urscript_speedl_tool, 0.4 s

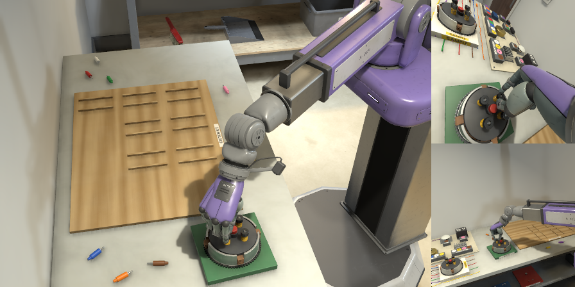R 27 899 709, 2 100 1, -46 2 -89, 0, tips 12 34 121, 18 60 122, 7 32 75, -8 28 68, -17 30 59. Base. Camera 1847, 0 67 74, 100 0 0

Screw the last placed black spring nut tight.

speedl(in_tool([0.001, 0.001, 0.000, 0.01, 0.00, 2.03]), a=5)
rq_move(255)
set_thumb([0.003, -0.001, 0.002])
set_index([0.000, 0.000, 0.000])
set_middle([0.000, 0.000, -0.007])
set_ring([0.000, 0.000, -0.006])
set_little([-0.001, 0.003, -0.002])
set_base([0.000, 0.000, 0.000])
